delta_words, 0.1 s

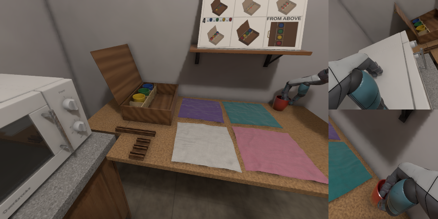R 720 349 668, 0 100 1, -26 -1 97, 6, tips 22 48 153, 30 74 154, 6 75 155. L -487 115 153, 0 100 0, 20 0 -98, 119, tips 21 14 152, 30 -130 154, 6 -130 154. Base. Head -12 31. Camera 1328, 0 52 85, 100 0 0

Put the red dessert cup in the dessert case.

R right 0 close 6t502516493i499488496m500493497 L right 0 B500500500 E500500
